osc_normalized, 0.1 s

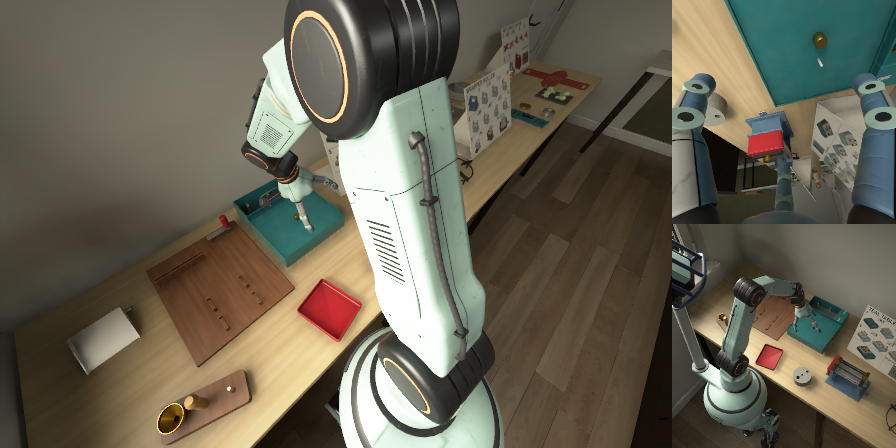R 443 -138 177, 2 -39 -92, 71 -64 28, 142, tips 0 -82 147, 71 41 147, -71 41 147. Base. Camera 25 158 700, 46 -43 -78, -69 -73 0

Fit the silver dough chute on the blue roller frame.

[0.034, 0.125, -0.014, -0.043, 0.050, 0.176, -1.00, 0.000, 0.000, 0.000, 0.000, 0.000, 0.000, 0.000, 0.000, 0.000, 0.000, 0.000, 0.000]
